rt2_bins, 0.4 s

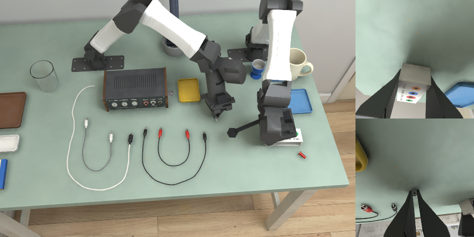R 329 117 14, 50 12 -86, -21 98 1, 10. L 431 275 20, 2 43 -90, -100 5 0, 47. Camera 926 -44 998, -51 3 -86, 7 100 -1

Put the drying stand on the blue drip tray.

0 127 126 142 128 132 127 235 128 128 128 128 128 128 107
